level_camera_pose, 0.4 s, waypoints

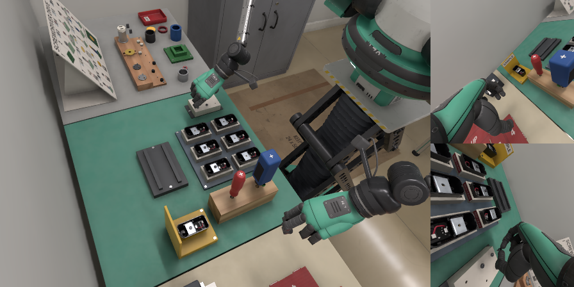R 25 739 716, -32 93 20, -60 -3 -80, 0, tips 18 35 106, 19 53 108, 7 44 63, -10 42 56, -22 41 51. L 259 583 233, 0 100 3, 98 0 20, 54, tips 15 -12 124, 23 -81 125, 6 -81 126, -10 -40 66, -21 -40 59. Base. Camera 1584, 9 80 59, 99 -11 0
R506685429468593520440497420000t500500500i500500500m500500500r500500500l500500500 L565646308500600503598500520054t500500500i500500500m500500500r500500500l500500500 B500500500

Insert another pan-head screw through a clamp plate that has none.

R503682407471594516440495421000t501505498i500496498r500502499l501499500 Lt500501500
